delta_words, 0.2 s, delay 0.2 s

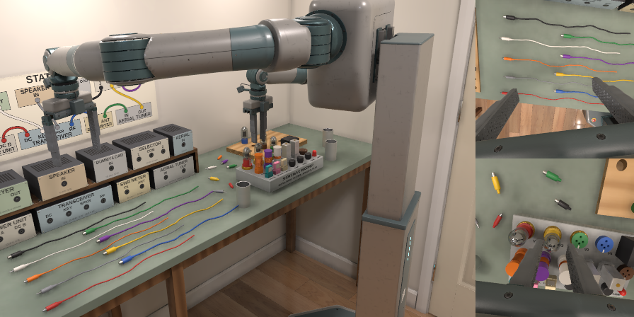R 65 596 1694, 0 100 0, 70 0 71, 41. L -467 435 1156, 0 100 0, 51 0 86, 128. Base. Camera 1577, -1 37 93, 100 3 0

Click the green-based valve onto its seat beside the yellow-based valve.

R right 27 up 16 away 74 ccw 41 L right 0 B500500500
